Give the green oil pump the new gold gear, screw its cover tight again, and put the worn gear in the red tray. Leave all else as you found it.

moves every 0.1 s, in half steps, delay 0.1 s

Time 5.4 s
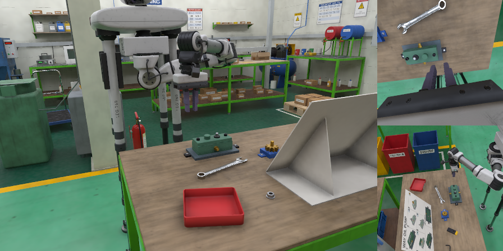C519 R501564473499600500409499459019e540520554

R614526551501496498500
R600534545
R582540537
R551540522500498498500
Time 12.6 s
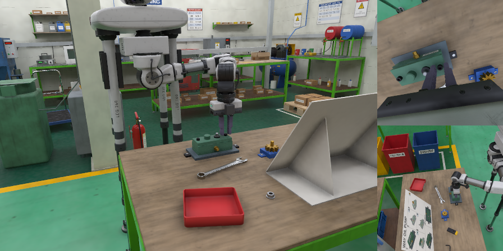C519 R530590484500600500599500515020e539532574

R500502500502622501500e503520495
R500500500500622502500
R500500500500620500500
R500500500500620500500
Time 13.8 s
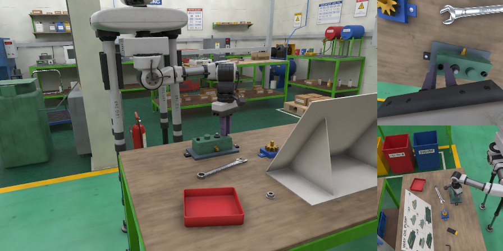C519 R530591484500600500420500440020e540539574

R500500500500576500500
R500500500502534500500
hold
R500500500500502500500
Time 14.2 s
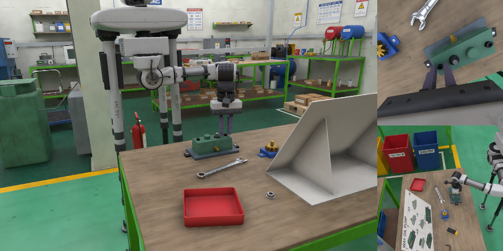C519 R530591484500600500400500492013e540540574

hold
hold
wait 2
R500500500500450500500e500504502
R500500500500402500500
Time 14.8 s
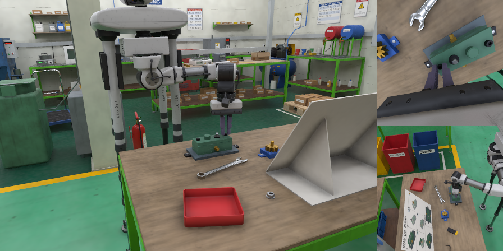C519 R530591484500600500400500493012e540540574

R500500500500380500500
R500500500500380500500
R502500500500378500500
R502500500500378498500
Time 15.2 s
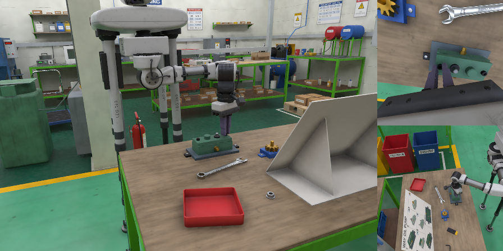C519 R530590484500600500434500425012e540539574

R502500501500378498500e499494504
R502500501500380498500
R502500501500380500500
R502500501500378500500
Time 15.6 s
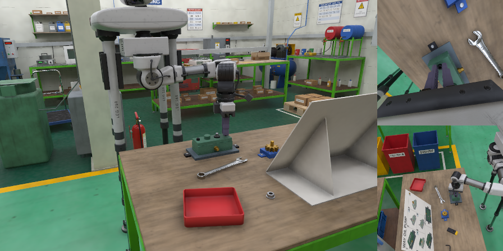C519 R530590484500600500516500401012e540537574

R502500501500378498500
R502500501500378498500e499490504
R502500501500378498500
R501500504500378498500
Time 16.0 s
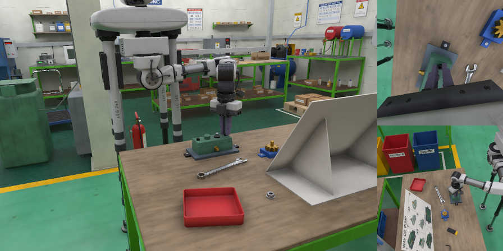C519 R530590483500600500586500449012e539534574

R501500504500378498500
R501500504500378498500
R501500504500380500500
R500500502500380500500e499488502
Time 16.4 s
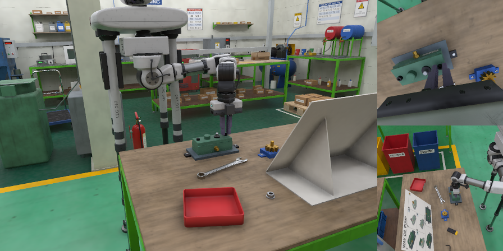C519 R530590483500600500594500535012e539531574

R500500502500378500500
R499500502500378500500
R499500502500378500500
R499500502500378500500
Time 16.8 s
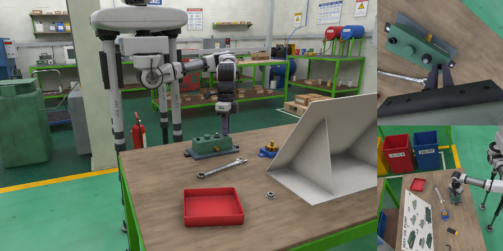C519 R531590484500600500533500594012e539528574

R499500502500380500500
R499500502500380500500e497482503
R500500502498378500500
R500500500498386500510
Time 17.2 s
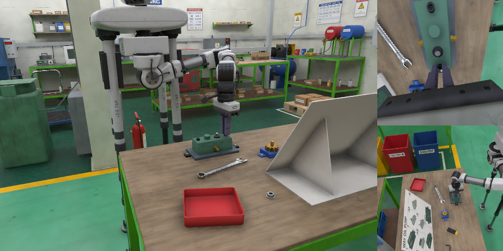C519 R531590484500600500448500586012e538523574

R500500500500424500507
R500500500500466500500
R500500500500490500500
hold
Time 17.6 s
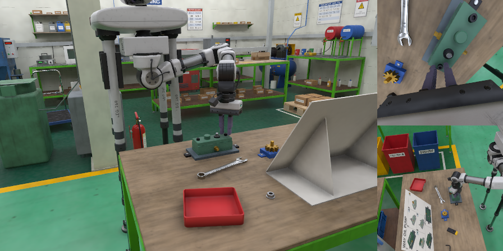C519 R531590484500600500410500544022e537520573

hold
hold
hold
hold
R500500500500548500500
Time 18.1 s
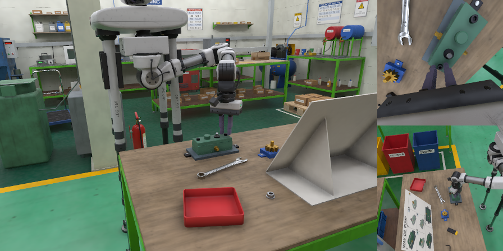C519 R530590484500600500410500543019e537520573

R500502500500598500500
R500502500500620500500e505528505
R500500500500622500500
R500500500500622500500
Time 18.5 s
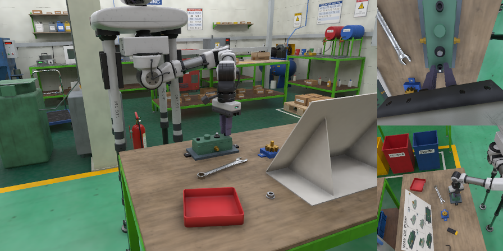C519 R530591484500600500456500590019e538523574

R500500500502620500500
R500500500502620500500e505524503
R500500500500622500500
R500500500500622500500
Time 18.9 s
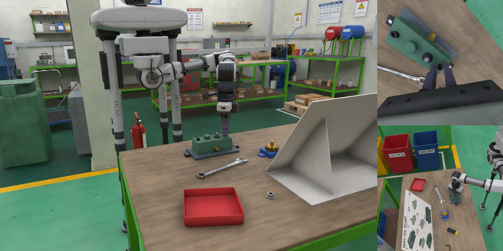C519 R530590484500600500541500591019e539528574

R500500500500620500500
R500500500500620500500
R500500500500622500500
R500500500502622500500
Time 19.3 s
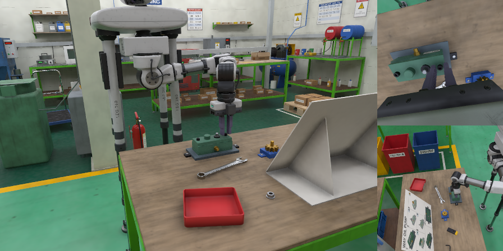C519 R530590484500600500596500526019e539531574

R500500500502622500500
R500500500500620500500e501520498
R500500500500620502500
R500500500502622500500
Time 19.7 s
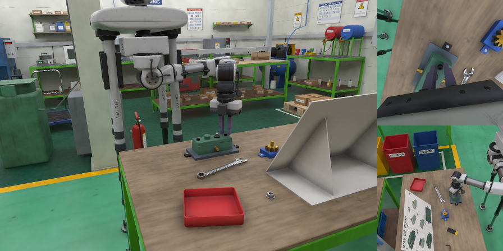C519 R530590484500600500582500442019e539534574

R500502500502622500500
R500502500500620500500
R500500500500620502500
R500498500502622500500
